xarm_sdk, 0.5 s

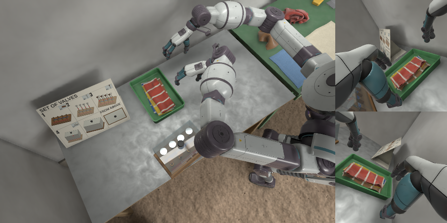R 892 -143 226, 13 16 -98, 63 75 21, 101, tips 21 -3 153, 30 118 155, 5 119 155. L 761 -1 224, 23 8 -97, -78 -59 -23, 97, tips 21 1 153, 30 -117 155, 6 -117 155. Base. Camera 519 630 1268, 23 -36 -91, -91 -42 -6
right.set_servo_cartesian([892.0, -143.1, 225.8, 168.0, 0.0, 139.6])
right.set_gripper_position(720)
right.move_thumb(21.0, -2.7, 153.4)
right.move_index(30.0, 118.5, 154.9)
right.move_middle(5.4, 118.5, 154.7)
left.set_servo_cartesian([760.8, -1.1, 223.9, -166.5, -4.2, -54.0])
left.set_gripper_position(696)
left.move_thumb(20.8, 0.9, 153.0)
left.move_index(29.7, -116.9, 154.5)
left.move_middle(5.6, -116.9, 154.6)
base.move(0.0, 0.0, 0.0)

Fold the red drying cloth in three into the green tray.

right.set_servo_cartesian([842.0, -204.5, 239.1, 169.2, -0.5, 137.3])
right.set_gripper_position(789)
right.move_thumb(20.9, -8.2, 153.3)
right.move_index(30.1, 124.5, 154.9)
right.move_middle(5.4, 124.5, 154.7)
left.set_servo_cartesian([718.0, -44.6, 239.0, -168.4, -6.0, -58.4])
left.set_gripper_position(751)
left.move_thumb(21.4, 5.8, 153.0)
left.move_index(29.7, -120.9, 154.5)
left.move_middle(5.5, -121.0, 154.6)
